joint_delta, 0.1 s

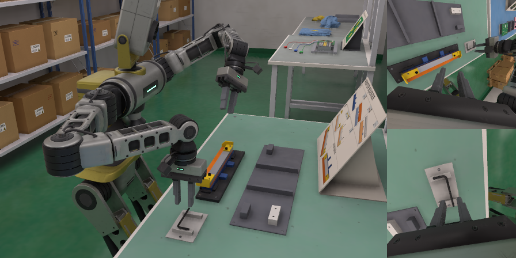R joints 87 78 -86 128 -90 91 141, 330 -303 64, -1 0 -100, -100 2 1, 26. L joints 121 45 -104 117 -50 54 34, 363 31 218, -1 -62 -79, -47 -69 55, 29. Torso joints 369. Base. Camera 652 -1183 650, -29 88 -38, 95 31 -1

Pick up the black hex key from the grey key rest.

R501500501500501502501500 L521509479496557462660500 T499 B500500500
